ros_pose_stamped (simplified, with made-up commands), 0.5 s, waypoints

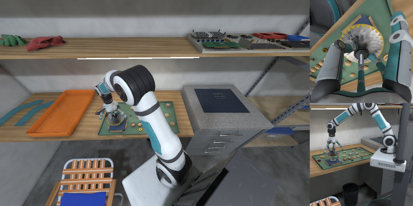R 598 94 142, 0 0 -100, 82 -57 0, 39, tips 0 -27 147, 97 -32 141, 17 22 147, -17 21 146, -97 -32 141. Base. Camera 8 139 781, 57 -42 -71, -59 -81 0
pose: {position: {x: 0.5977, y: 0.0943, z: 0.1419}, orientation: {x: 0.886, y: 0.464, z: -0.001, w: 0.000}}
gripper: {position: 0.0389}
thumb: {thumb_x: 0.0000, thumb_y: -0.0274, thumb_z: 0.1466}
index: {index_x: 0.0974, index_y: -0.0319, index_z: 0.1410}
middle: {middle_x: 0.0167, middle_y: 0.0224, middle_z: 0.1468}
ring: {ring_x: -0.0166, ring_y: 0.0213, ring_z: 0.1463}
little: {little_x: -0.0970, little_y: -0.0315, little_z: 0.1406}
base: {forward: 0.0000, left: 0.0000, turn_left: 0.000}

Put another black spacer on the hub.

pose: {position: {x: 0.5979, y: 0.0945, z: 0.1397}, orientation: {x: 0.888, y: 0.460, z: -0.002, w: 0.001}}
gripper: {position: 0.0424}
thumb: {thumb_x: 0.0000, thumb_y: -0.0285, thumb_z: 0.1466}
index: {index_x: 0.0976, index_y: -0.0320, index_z: 0.1406}
middle: {middle_x: 0.0172, middle_y: 0.0233, middle_z: 0.1467}
ring: {ring_x: -0.0177, ring_y: 0.0235, ring_z: 0.1465}
little: {little_x: -0.0972, little_y: -0.0317, little_z: 0.1404}
base: {forward: 0.0001, left: 0.0000, turn_left: 0.000}
